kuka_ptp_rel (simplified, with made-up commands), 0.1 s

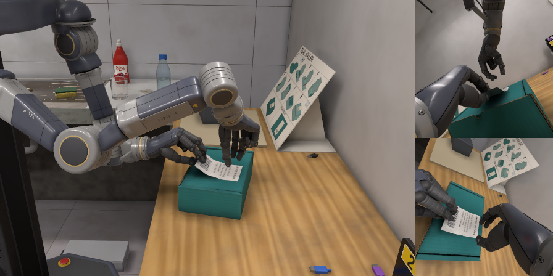R joints 2 68 -20 48 52 -93 -53, 627 -39 928, -1 0 -100, 26 97 0, 27, tips 15 26 124, 24 68 125, 6 67 125, -10 40 66, -22 39 59. L joints -5 17 -54 89 -81 -68 89, 541 -16 899, 87 9 -49, -48 -15 -87, 0, tips 15 -40 124, 23 -49 124, 7 -52 125, -10 -43 56, -22 -42 51. Torso joints 508. Base. Camera 770 -844 1335, -23 89 -40, 97 25 1

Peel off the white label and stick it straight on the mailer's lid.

R: PTP_REL {A1 -1.62, A2 0.23, A3 -0.31, A4 -2.58, A5 -0.23, A6 1.83, A7 -0.87}
R: GRIP(27.2)
